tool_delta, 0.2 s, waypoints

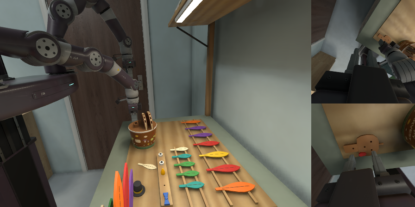R -145 356 802, -1 100 -1, 8 -1 -100, 45. L -173 122 947, 1 100 0, 44 0 -90, 24. Base. Camera 413, -2 30 96, 100 6 0

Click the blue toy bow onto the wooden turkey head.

R501522457500500491506 L500500500 B500500500
